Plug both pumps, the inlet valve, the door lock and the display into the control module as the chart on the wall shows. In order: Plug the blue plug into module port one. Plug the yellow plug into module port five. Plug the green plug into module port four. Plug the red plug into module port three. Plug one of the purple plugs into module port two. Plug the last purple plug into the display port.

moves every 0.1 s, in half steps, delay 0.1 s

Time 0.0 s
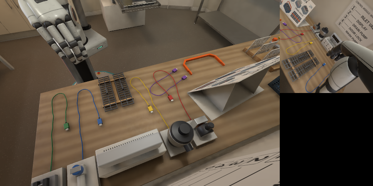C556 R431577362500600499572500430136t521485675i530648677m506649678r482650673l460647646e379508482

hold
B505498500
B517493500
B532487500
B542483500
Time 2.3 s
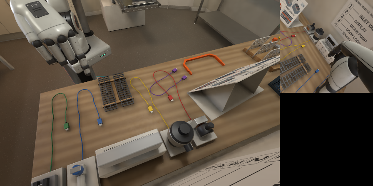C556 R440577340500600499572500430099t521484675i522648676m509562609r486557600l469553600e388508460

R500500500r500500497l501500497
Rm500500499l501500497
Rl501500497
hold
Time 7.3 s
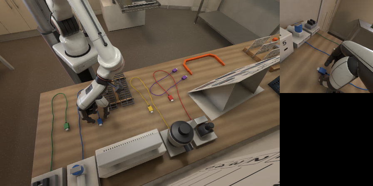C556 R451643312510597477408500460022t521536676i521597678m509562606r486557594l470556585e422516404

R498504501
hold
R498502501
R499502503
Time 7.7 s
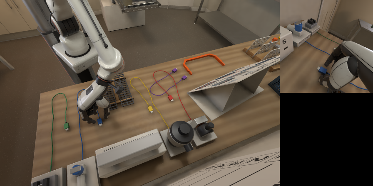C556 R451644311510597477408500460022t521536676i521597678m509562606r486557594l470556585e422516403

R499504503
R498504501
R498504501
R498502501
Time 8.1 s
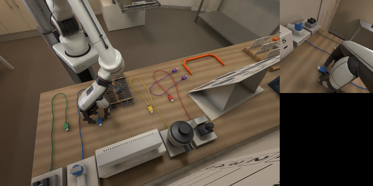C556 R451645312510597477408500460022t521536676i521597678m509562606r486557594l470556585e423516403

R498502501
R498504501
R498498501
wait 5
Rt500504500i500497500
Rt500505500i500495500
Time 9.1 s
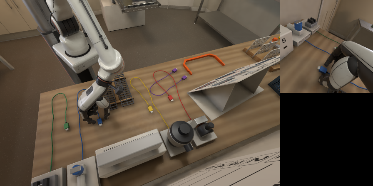C556 R451645312510597477408500460022t522536676i521597678m509562606r486557594l470556585e423516403

Rt500505500i500495500
Rt500504500i500495500
Rt499504500i500495500
Ri500495500
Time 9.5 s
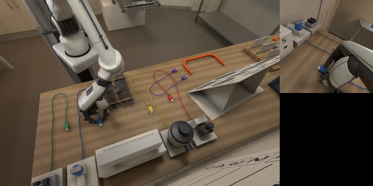C556 R451645312510597477408500460012t522542676i522591678m509562606r486557594l470556585e423516403

Rt500504500i501495500
Rt500504500i501494500
Rt500504500i500495500
Rt500500499i500499500
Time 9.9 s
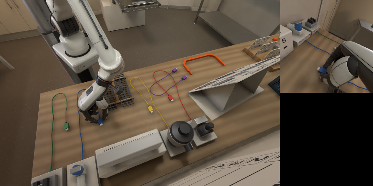C556 R451645312510597477408500460006t521546677i523585678m509562606r486557594l470556585e423516403

Rt501509497i502490496m500500497r500500498l501500498
Rt502519494i503481493m500499495r500500496l501500496
R499496503t502525492i503477491r500500496
R499486503m500500495r500500496l501501496
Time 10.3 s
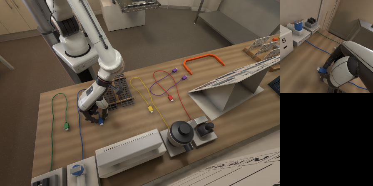C556 R451645312510597477408500460003t521547676i523582678m509561602r486557591l470556582e423516403

R500472500m500500495r500500496l501501496
R504448498m500500496r500501496
R510428497m500500496r500501496l500501497
R519416497m500500496r500501496l500501497
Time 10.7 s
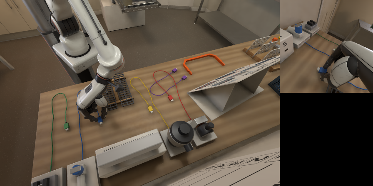C556 R452640311510597477408500460003t521548676i522582678m509561597r486557586l470557578e421515405

R524414495500502500500m500500496r500501496l500501497
R526412494t503523492m500500496r499501497l500501497
R530414494500502500500
R544420494m500501497r499502498l500501498
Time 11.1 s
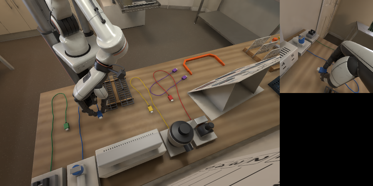C556 R456621311510597476408500461003t521548676i522583678m509562592r486558582l469558574e417512411

R556434497500502500500
R574458502m500502498r500502499
R588480506500502500500
R593496508
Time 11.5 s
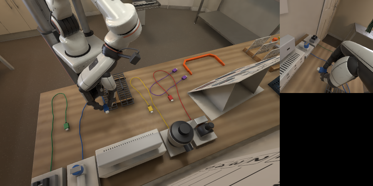C556 R468607310510597476407500463003t521548676i522583678m510563589r486560580l469559572e421513410

R592500506
R592500506499502498500
R590504507
R581524507
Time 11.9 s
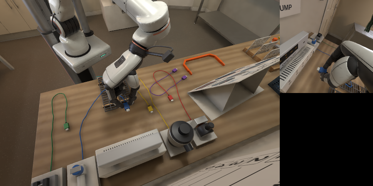C556 R489606312509597476407500465004t521548676i522583678m510564589r486561580l469559572e433520405

R566546503499500498500
R536570496499502498500
R510582488
R497582481501500497500
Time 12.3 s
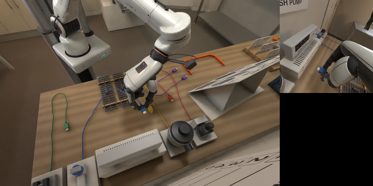C556 R503615312508597475406499466004t521548676i522583678m510564589r486561580l469559572e445530401

R497572475
R502554472
R504538476
R502522481
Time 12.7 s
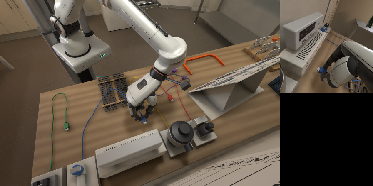C556 R504631307508597476406500466004t521548676i522583678m510564589r486561580l469559572e449536396

R500512487
R499504494
hold
hold
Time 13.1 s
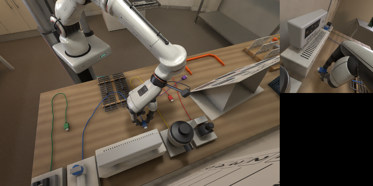C556 R504635304509597476406500466004t521548676i522583678m510564589r486561580l469559572e450539394

hold
hold
hold
R496496502
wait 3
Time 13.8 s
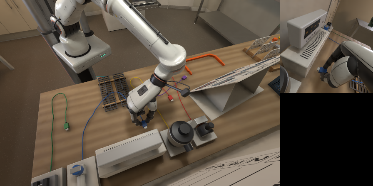C556 R504634304509597476406500466004t521548676i522583678m510564589r486561580l469559572e450539394

R502500495500504500500t504524492i504477491
R504500489499506498500t504525491i504476490
R505500487499506498500
R504498485497506499500
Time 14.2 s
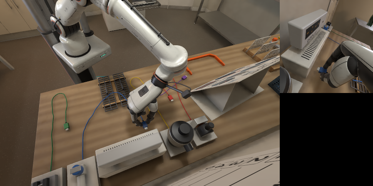C556 R505635303509597475405500468004t521548676i522583678m510564589r486561580l469559572e451541393

R504500485
R504500485500500500500
R503498488
R503498492
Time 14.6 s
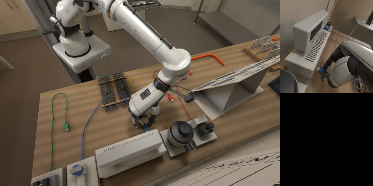C556 R506635299508596475404500471004t521548676i522583678m510564589r486561580l469559572e453544391

R501498493
R501498493499502498500
R501498493499506498500
R503498492500508500500
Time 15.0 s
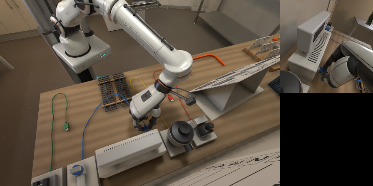C556 R507635298508596475404501471004t521548676i522583678m510564589r486561580l469559572e453546390

R504500489500510500500
R505500487498512501500
R506500484497512499500
R506502484499508498500
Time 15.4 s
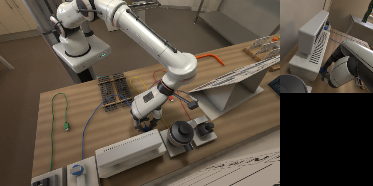C556 R508635297506596474402500479003t519549675i522584678m510564589r486561580l469559572e456552387

R503500483500500500500t508523493i505473490
R502500486t505523492
R501500488497496499500
hold
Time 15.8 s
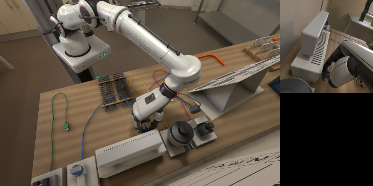C556 R508635295505597475402500482002t517551675i523585678m510564589r486561580l469559572e457557386

hold
R500500496t506517495i503479493
R497500499t502506499i501493498
R496498502t500499500i500501500
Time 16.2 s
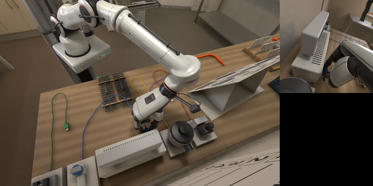C556 R508635295505596474402500481002t516551675i523585678m510564589r486561580l469559572e457556386

R496496502500500500500t500499500i500501500
R495486504t500499500i500501500
R494474510t500498500i500502500
R494464523500498500500t501494500i499506500m500499502r500499502l500499502
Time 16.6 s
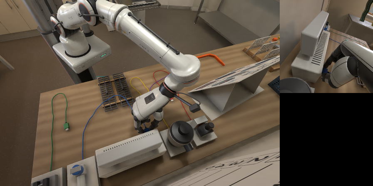C556 R508634295505596474402500481006t516548675i523587679m510564589r486561580l469559572e456554387

R492464539t503489501i499510500m500500503r500498506
R498472563500494500500t504491501m499498510r500498505l501497507
R504486581501488502500t503494501m499499506r500498509l501498504
R510500589501484502500t502497501m500499509l501498507
